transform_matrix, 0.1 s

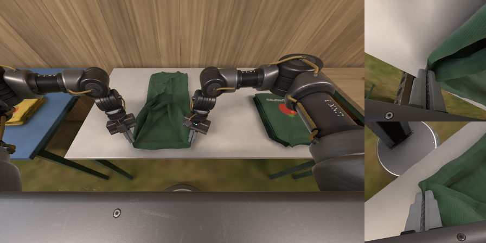R 384 -45 52, -36 19 -92, 42 91 2, 3. L 384 244 52, -35 -18 -92, 41 -91 2, 2. Base. Head 0 55. Camera 122 0 579, 57 0 -82, 0 -100 0
right matrix: -0.835 0.418 -0.358 0.384 0.375 0.908 0.186 -0.045 0.403 0.021 -0.915 0.052; gripper: 0.003
left matrix: 0.839 0.414 -0.354 0.384 0.372 -0.910 -0.183 0.244 -0.398 0.022 -0.917 0.052; gripper: 0.002
base: 0.000 0.000 0.000
head: -0.001 0.961

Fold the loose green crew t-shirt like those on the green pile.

right matrix: -0.909 0.261 -0.326 0.374 0.237 0.965 0.113 -0.044 0.344 0.026 -0.939 0.042; gripper: 0.005
left matrix: 0.908 0.257 -0.330 0.375 0.233 -0.966 -0.110 0.243 -0.347 0.023 -0.938 0.042; gripper: 0.000
